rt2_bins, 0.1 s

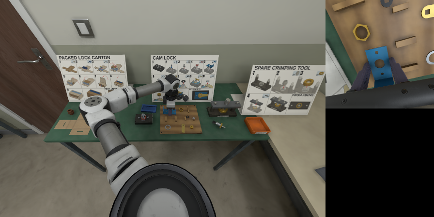R 745 -47 21, 0 0 -100, -100 4 0, 43. Base. Head 0 50. Camera 247 0 634, 64 0 -77, 0 -100 0

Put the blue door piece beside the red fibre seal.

0 127 131 137 128 128 155 177 128 128 128 128 128
